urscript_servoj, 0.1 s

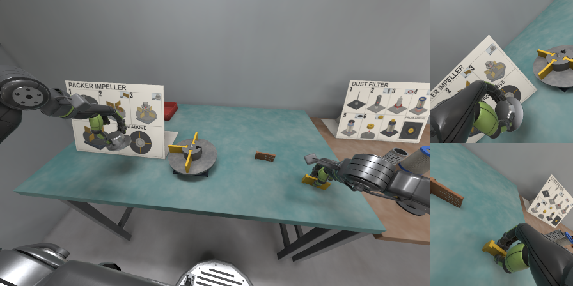R joints 83 67 -91 125 -132 75 -103, 458 -278 24, -1 0 -100, 97 -22 -1, 3, tips 15 36 124, 24 54 125, 6 54 125, -10 40 61, -21 40 55. L joints -15 82 43 119 82 -84 22, 391 421 174, -1 0 -100, -100 3 1, 39, tips 16 -20 124, 25 -72 125, 6 -74 126, -10 -43 56, -22 -42 51. Torso joints 355. Base. Head 12 43. Camera 103 19 479, 72 15 -68, 21 -98 0
servoj([1.4516, 1.1777, -1.5892, 2.1746, -2.3059, 1.3057, -1.8034]) # right
rq_move(247) # right
set_thumb([0.015, 0.036, 0.124]) # right
set_index([0.024, 0.054, 0.125]) # right
set_middle([0.006, 0.054, 0.125]) # right
set_ring([-0.010, 0.040, 0.061]) # right
set_little([-0.021, 0.040, 0.055]) # right
servoj([-0.2550, 1.4388, 0.7420, 2.0727, 1.4345, -1.4662, 0.3886]) # left
rq_move(152) # left
set_thumb([0.016, -0.020, 0.124]) # left
set_index([0.025, -0.072, 0.125]) # left
set_middle([0.006, -0.074, 0.126]) # left
set_ring([-0.010, -0.043, 0.056]) # left
set_little([-0.022, -0.042, 0.051]) # left
set_torso([0.355])
set_base([0.000, 0.000, 0.0000])
set_head([0.2115, 0.7491])

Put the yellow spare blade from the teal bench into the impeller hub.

servoj([1.4517, 1.1787, -1.5891, 2.1749, -2.3054, 1.3053, -1.8034]) # right
rq_move(255) # right
set_thumb([0.017, 0.052, 0.119]) # right
set_index([0.022, 0.047, 0.122]) # right
set_middle([0.005, 0.047, 0.122]) # right
set_ring([-0.010, 0.040, 0.059]) # right
set_little([-0.021, 0.040, 0.054]) # right
servoj([-0.2533, 1.4420, 0.7442, 2.0718, 1.4376, -1.4684, 0.3894]) # left
rq_move(191) # left
set_thumb([0.019, -0.062, 0.107]) # left
set_index([0.022, -0.050, 0.118]) # left
set_middle([0.006, -0.052, 0.117]) # left
set_little([-0.022, -0.042, 0.050]) # left
set_base([0.000, 0.000, -0.0003])
